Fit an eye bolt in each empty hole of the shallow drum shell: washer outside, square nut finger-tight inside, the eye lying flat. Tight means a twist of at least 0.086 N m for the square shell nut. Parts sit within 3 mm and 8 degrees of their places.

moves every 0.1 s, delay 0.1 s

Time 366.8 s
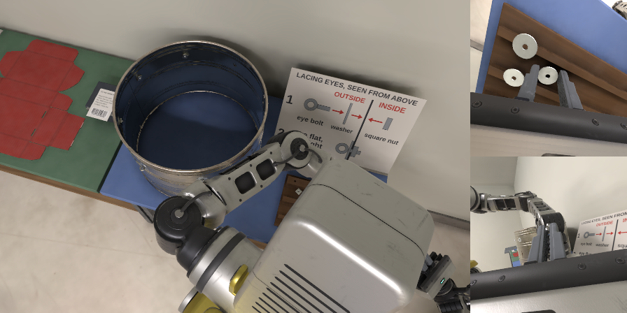C566 R608720286441450563573500568006e615708197 L587770308502600498400502503030e529679332

L499454501483499486500
R497500503 L496448504480498483500
R492500508 L493444508478498481500
R485500515 L489444510477498480500
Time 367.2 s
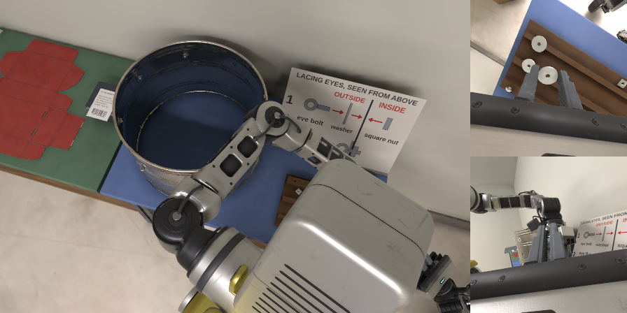C566 R608720287441450563573500568006e615708197 L586751309522595477402522498030e514671348

R476500525 L487444512477498480500
R469500533 L487445513478498481500
R466500535 L488448513479499483500
R469500531e494510519 L489456511482499485500e461514502
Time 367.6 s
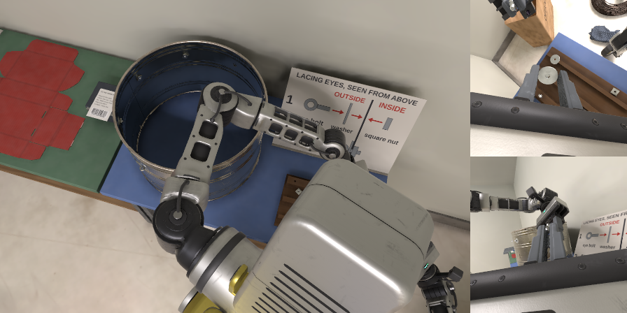C566 R598720297441450563573500568006e613712203 L581726314548572449413547483030e486674358

R477500523 L492469508487500489500e474510500
R487500514 L495481505492500493500
R495501506 L498492502496500497500
hold
